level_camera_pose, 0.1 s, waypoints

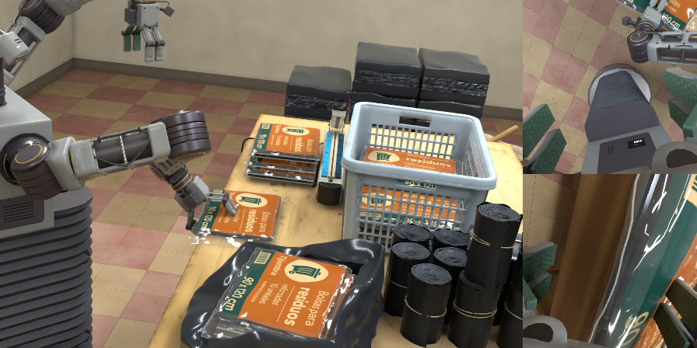R -48 944 1914, 69 72 -7, 72 -69 -8, 112. L -289 489 1997, 0 100 0, 60 0 -80, 112. Camera 1713, 3 38 93, 100 -8 0
R488736728569572493572431492112 L428622749500600500560500420112

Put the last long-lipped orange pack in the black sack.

hold
